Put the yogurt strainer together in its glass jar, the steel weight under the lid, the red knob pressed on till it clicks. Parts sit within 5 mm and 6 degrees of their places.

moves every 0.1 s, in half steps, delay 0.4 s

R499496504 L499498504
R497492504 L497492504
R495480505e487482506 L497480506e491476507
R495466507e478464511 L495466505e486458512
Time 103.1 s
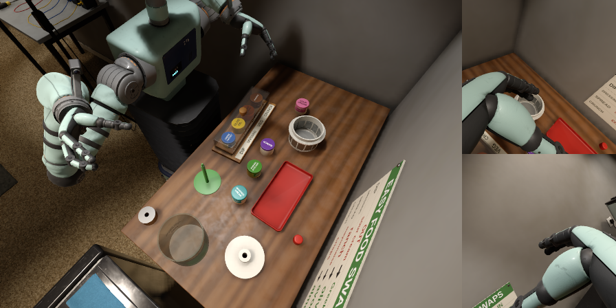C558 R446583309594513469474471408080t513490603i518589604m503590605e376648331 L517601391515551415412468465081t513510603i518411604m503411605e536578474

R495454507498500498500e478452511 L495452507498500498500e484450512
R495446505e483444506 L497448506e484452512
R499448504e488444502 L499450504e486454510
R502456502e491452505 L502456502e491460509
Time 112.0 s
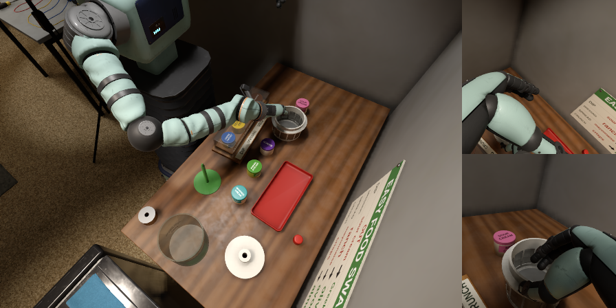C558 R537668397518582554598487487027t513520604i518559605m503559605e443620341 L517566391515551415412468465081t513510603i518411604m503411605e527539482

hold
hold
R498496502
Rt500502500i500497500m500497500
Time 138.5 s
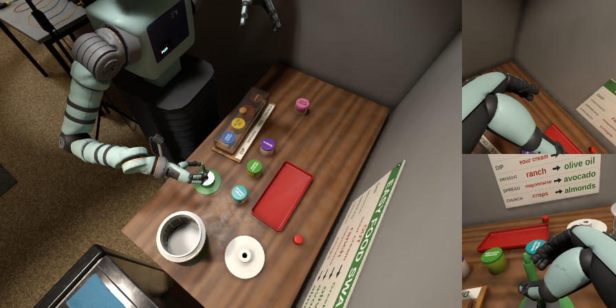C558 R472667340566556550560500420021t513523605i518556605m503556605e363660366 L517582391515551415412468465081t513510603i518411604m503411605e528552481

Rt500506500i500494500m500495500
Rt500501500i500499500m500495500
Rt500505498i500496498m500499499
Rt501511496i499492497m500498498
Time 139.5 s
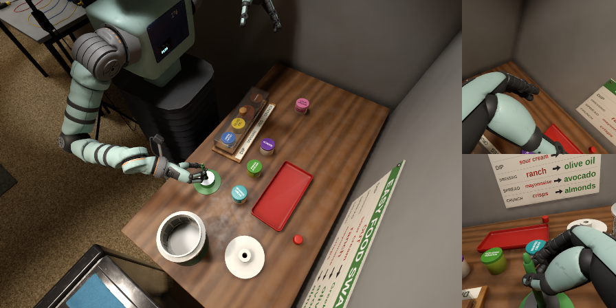C558 R472667340566556550560500420006t513530605i517549606m503548605e363660366 L517582391515551415412468465081t513510603i518411604m503411605e528552481

hold
R500478500
R498458498500502500500
R496436489498504498500e500484476
R493418481498506498500e499476465
R488408472500510500500e499464455
R487406464500514500500e497456453
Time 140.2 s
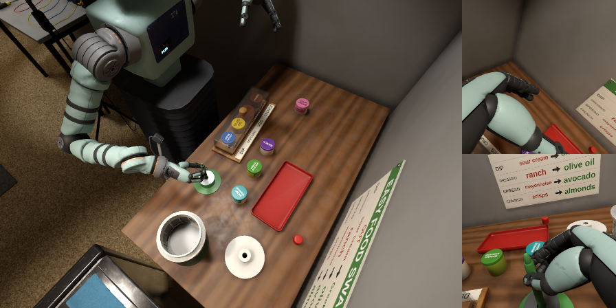C558 R472664339566556550559501420005t512530604i519548606m503549605e363658364 L517582391515551415412468465081t513510603i518411604m503411605e528552481

R485410451500516498500
R482418443500518498500
R481428435498522500500
R480436430498526500500t505516494i498488495m501494497
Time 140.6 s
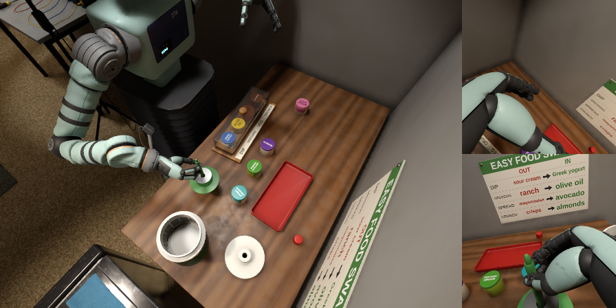C558 R471648333569556545555500416005t511531604i519548606m503549605e363653358 L517581391515551415412468465081t513510603i518411604m503411605e528552481

R477446424500530500500e505476477
R476456420500532498500e509484481
R476470418498534498500
R476484418498534500500
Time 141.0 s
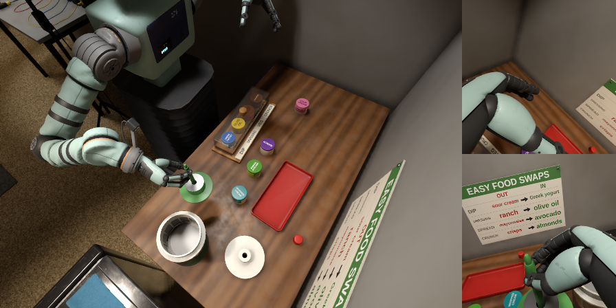C558 R467631317576556532539500408005t511531604i519548606m503549605e362640347 L517582391515551415412468465081t513510603i518411604m503411605e528552481

R480498430498532500500
R484508445498528500500
R487510464498522500500
R493508481500516500500
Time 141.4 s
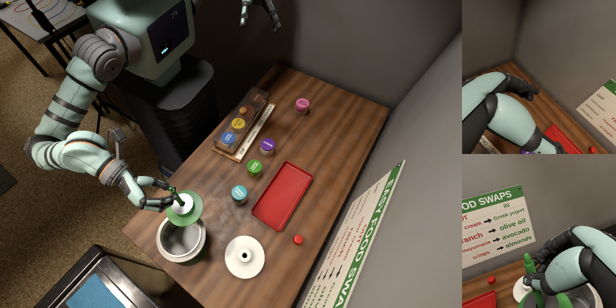C558 R462625300582555516519500402005t512530604i518549606m503548605e363638344 L517582391515551415412468465081t513510603i518411604m503411605e528552481

R497502493
hold
R497494504
hold
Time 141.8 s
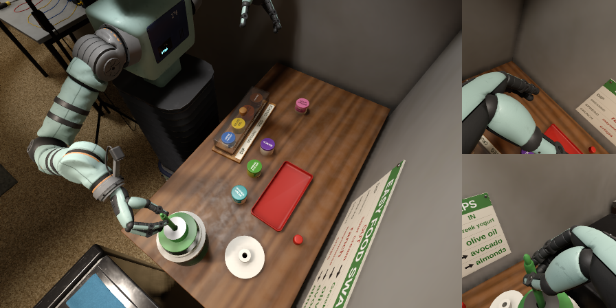C558 R459627287583555499499500400005t512530604i518549606m503548605e365639343 L517582391515551415412468465081t513510603i518411604m503411605e528552481

hold
hold
hold
R499492506
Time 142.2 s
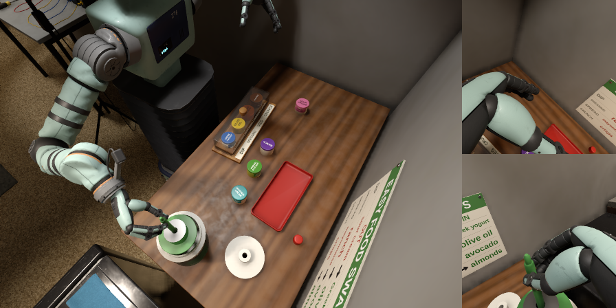C558 R459628287583555499498500400005t512530604i518549606m503548605e366639343 L517582391515551415412468465081t513510603i518411604m503411605e528552481

hold
Rt505517494m500495498
hold
hold
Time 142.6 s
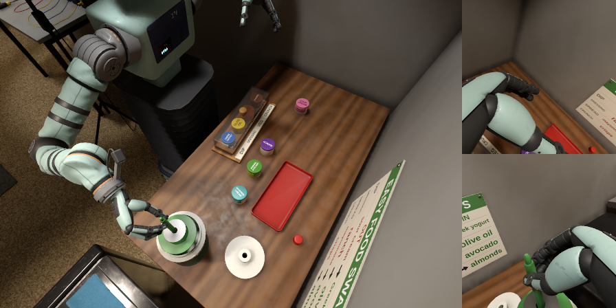C558 R459628287583555499498500400005t512530604i518549606m503548605e366639343 L517582391515551415412468465081t513510603i518411604m503411605e528552481

R499506506
R499518508
R499522508
R497522506
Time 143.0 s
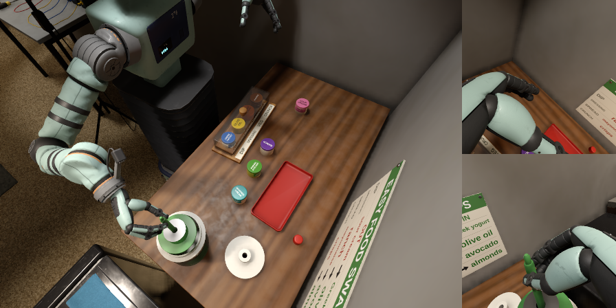C558 R459628287583555499498500400005t512530605i518549606m503548605e366639343 L517582391515551415412468465081t513510603i518411604m503411605e528552481

R497528504
R498536502
R497542504
R497544504
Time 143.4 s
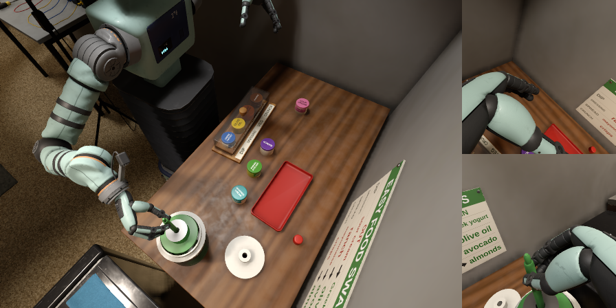C558 R459633288583555499498500400005t512530605i518549606m503548605e365643346 L517582391515551415412468465081t513510603i518411604m503411605e528552481

R497544504
R497540504
R497528504
R498516502
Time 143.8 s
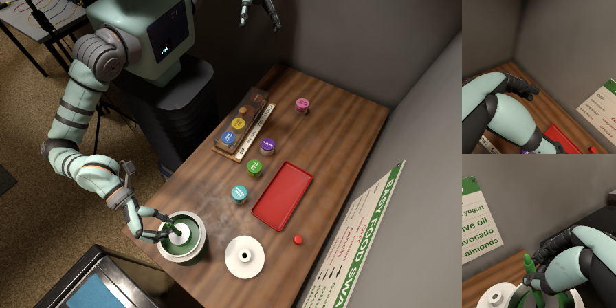C558 R459644287583555499498500400005t512530605i518549606m503548605e366649350 L517582391515551415412468465081t513510603i518411604m503411605e528552481

R500508502
R504504503
hold
hold
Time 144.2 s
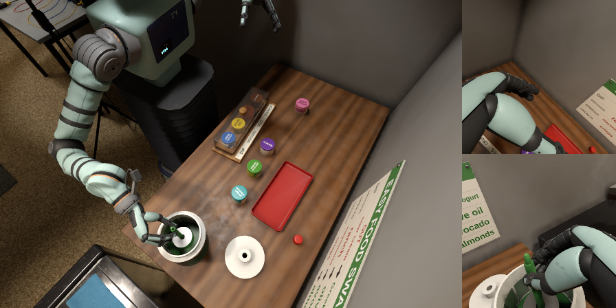C558 R459652287583555499498500400005t512530605i518549606m503548605e366652353 L517582391515551415412468465081t513510603i518411604m503411605e528552481

hold
R500498502t503509497i499493498m500498499
Rt499500500i500499500m500499500
Rt500499500i500501500m500501500
Rt500499500i500502500m500502500
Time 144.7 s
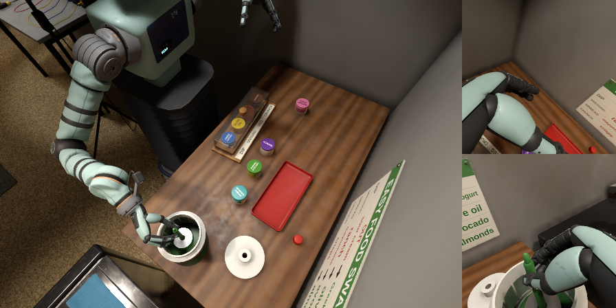C558 R460653287583555499498500400006t513530605i518549606m503548605e367653354 L517582391515551415412468465081t513510603i518411604m503411605e528552481

Rt500498500m500503500
Rt500498500i500503500m500503500
Rt500492499i500507499m500508500
Rt500492499i500508499m500508500
hold
Rt500497500
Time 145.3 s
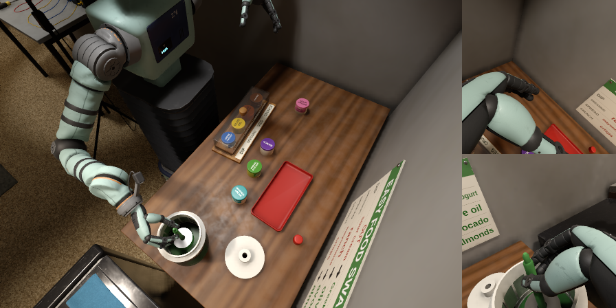C558 R460653287583555499498500400012t513527605i518552606m503551605e367653354 L517582391515551415412468465081t513510603i518411604m503411605e528552481

hold
hold
hold
hold
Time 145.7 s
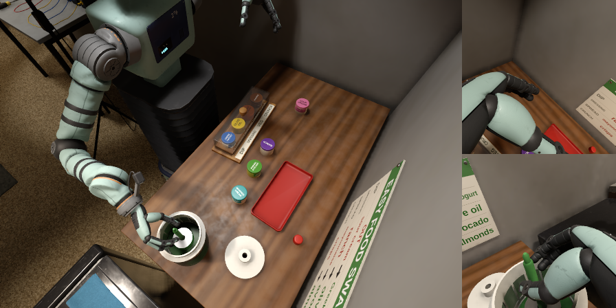C558 R460653287583555499498500400028t512519604i518560605m503559605e367653354 L517582391515551415412468465081t513510603i518411604m503411605e528552481

R491482505t500494500i500506500m501506500
R479470503t500490500i500511500m501511500
R469464502
R467462501500502500500
R490466499501506504500
R523472493503512507500
R554478490503518508500
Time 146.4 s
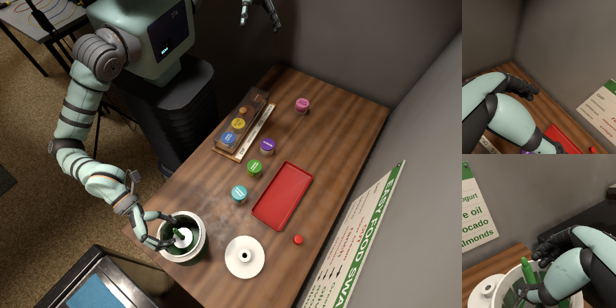C558 R458650287583555499498500400038t512514604i518565605m504565605e365651353 L517582391515551415412468465081t513510603i518411604m503411605e528552481

R575488487502522510500
R589500489504526513500
R592514491504530513500
R592530495504532513500
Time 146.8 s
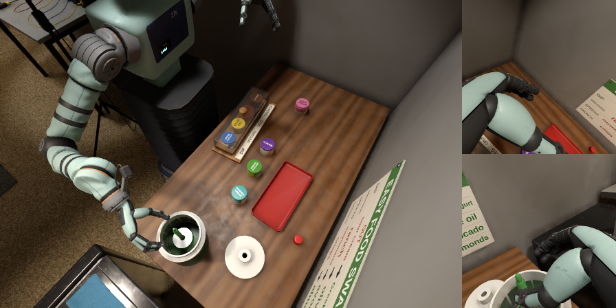C558 R458643286581558494492502400048t512509604i518570605m504570605e368647347 L517581391515551415412468465081t513510603i518411604m503411605e528552481

R587542499504532513500
R577554501504532513500
R568564504504532513500
R557570508504532513500
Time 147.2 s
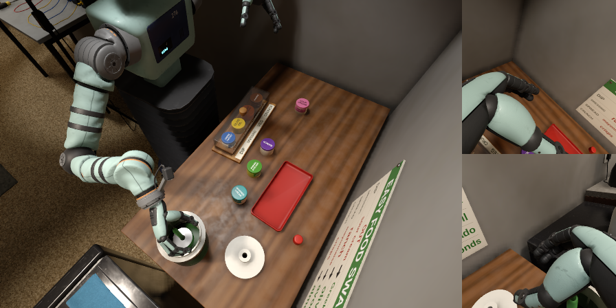C558 R474645282574565482474503404048t512509604i518570605m504570605e386649339 L517582391515551415412468465081t513510603i518411604m503411605e528552481

R545574509504532513500
R531570509504530511500e569506524
R519558507505524509500e554500520
R509542505503518507500e539502520
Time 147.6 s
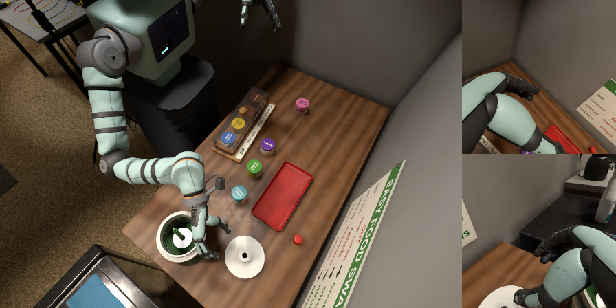C558 R492657281561572468451503413048t512509604i518570605m504570605e412654340 L517582391515551415412468465081t513510603i518411604m503411605e528552481

R505528507501512504500e530504517
R501512504e517502511
hold
hold
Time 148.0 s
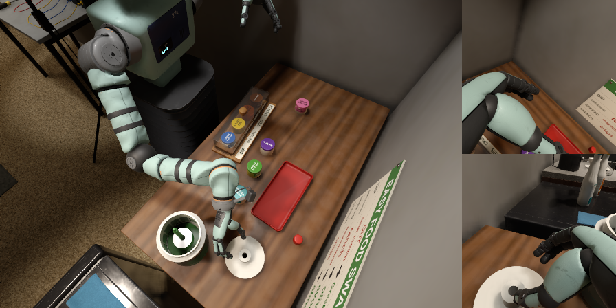C558 R499673282547578459433501426048t512509604i518570605m504570605e427656346 L517582391515551415412468465081t513510603i518411604m503411605e528551481

hold
hold
hold
hold
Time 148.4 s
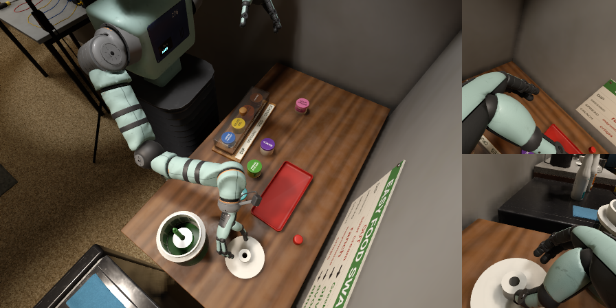C558 R500677282543579457429500429048t512509604i518570605m504570605e431657348 L517581391515551415412468465081t513510603i518411604m503411605e528551481

R498496500
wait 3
R506510499
R513524494
R516532490
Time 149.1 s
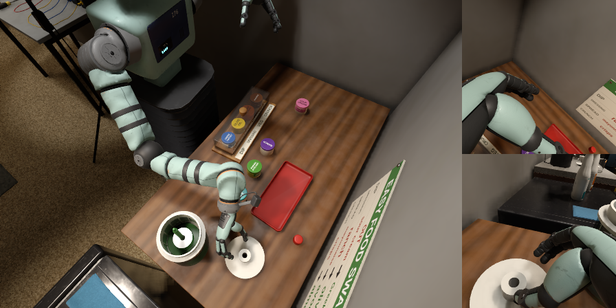C558 R500677282543579457429500429048t512509604i518570605m504570605e431657348 L517582391515551415412468465081t513510603i518411604m503411605e528551481

R514532488
R510526489
R507516493
hold
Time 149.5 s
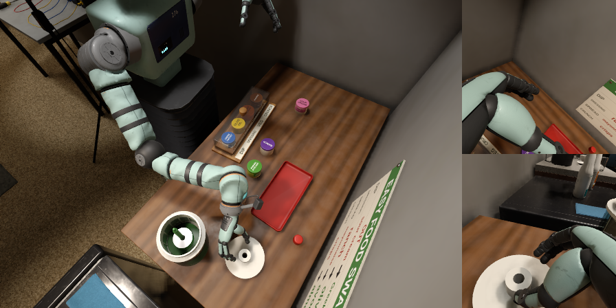C558 R502682280543580457429500429048t512509604i518570605m504570605e433655348 L517582391515551415412468465081t513510603i518411604m503411605e528551481

R500498502
hold
hold
hold
